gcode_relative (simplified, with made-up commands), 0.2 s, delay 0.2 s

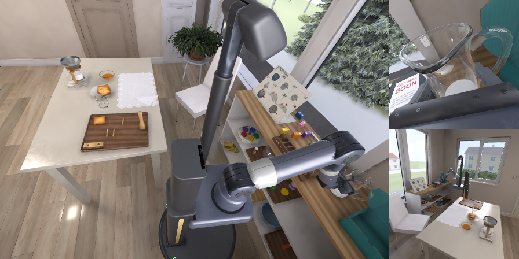R 756 7 154, 94 0 -34, 0 -100 0, 90. Base. Camera -223 -267 942, 17 65 -74, 99 -13 11

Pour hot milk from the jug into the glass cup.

G91 G1 X0.0 Y0.0 Z0.0 A0.0 B0.0 C0.0 S71.7
